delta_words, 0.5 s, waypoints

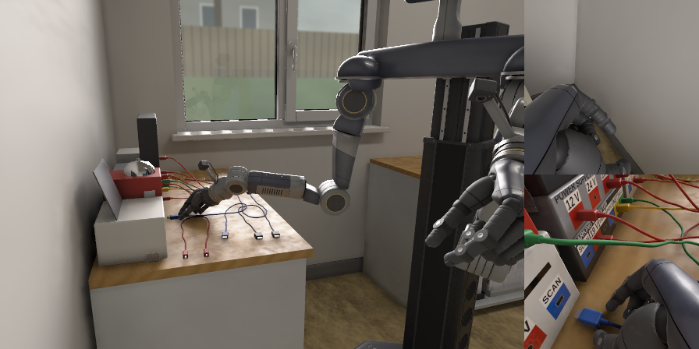R -263 402 1115, -70 68 -22, -30 0 96, 13, tips 16 27 125, 15 67 126, 6 43 74, -10 40 66, -22 39 59. L 214 180 387, -73 68 2, 4 1 100, 18, tips 15 -24 124, 15 -71 125, 6 -43 74, -10 -40 66, -21 -39 60. Base. Camera 1175, 0 23 97, 100 0 0

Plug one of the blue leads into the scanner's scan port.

R left 1 down 2 near 1 cw 3 tipright 1 close 6t499503500i501494500m500500500r500500500l500500499 L right 0 tipaway 0 open 1t500500500i500500500m500500500r500500499l500500500 B500500500
